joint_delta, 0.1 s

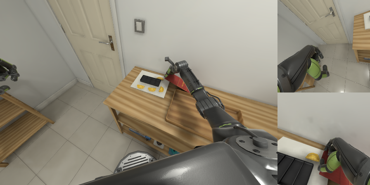R joints 44 35 -22 63 30 -59 52, 665 -404 71, 25 31 -92, 75 -66 -2, 20, tips 17 21 107, 17 69 108, 6 44 67, -10 41 60, -21 40 54. L joints -2 111 29 121 98 -71 41, 402 330 376, 1 1 -100, -100 0 -1, 15, tips 17 -26 107, 18 -68 108, 6 -43 74, -10 -40 66, -22 -39 60. Torso joints 450. Base. Head -14 50. Camera 97 -19 595, 62 -15 -77, -24 -97 0

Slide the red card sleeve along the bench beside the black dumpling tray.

R521476515499516507510485t500502499i501494498m500500500r500500500l500500500 L500500500500500500500499t500500500i500500500m500500500r500500500l500500500 B500500500 E501500
